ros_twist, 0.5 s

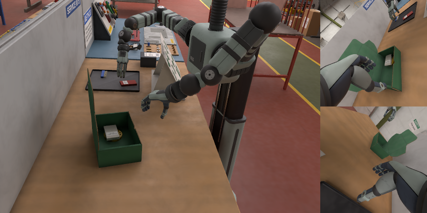R 398 -296 133, 1 2 -100, 36 93 3, 77, tips 13 -6 105, 17 84 105, 3 84 105, -10 84 102. L 410 270 220, 12 -16 -98, -63 75 -20, 53, tips 12 -6 105, 17 -72 105, 3 -72 105, -10 -73 102. Base. Camera 714 1106 747, -31 -81 -49, -94 32 7

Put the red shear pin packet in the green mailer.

right_twist: {linear: {x: -0.068, y: -0.199, z: -0.028}, angular: {x: -0.01, y: 0.00, z: 0.61}}
right_gripper: {position: 0.077}
right_thumb: {thumb_x: 0.000, thumb_y: 0.000, thumb_z: 0.000}
right_index: {index_x: 0.000, index_y: 0.000, index_z: 0.000}
right_middle: {middle_x: 0.000, middle_y: 0.000, middle_z: 0.000}
right_ring: {ring_x: 0.000, ring_y: 0.000, ring_z: 0.000}
left_twist: {linear: {x: 0.000, y: -0.001, z: 0.000}, angular: {x: 0.00, y: 0.00, z: 0.00}}
left_gripper: {position: 0.053}
left_thumb: {thumb_x: 0.000, thumb_y: 0.000, thumb_z: 0.000}
left_index: {index_x: 0.000, index_y: 0.000, index_z: 0.000}
left_middle: {middle_x: 0.000, middle_y: 0.000, middle_z: 0.000}
left_ring: {ring_x: 0.000, ring_y: 0.000, ring_z: 0.000}
cmd_vel: {linear: {x: 0.000, y: 0.000}, angular: {z: 0.000}}
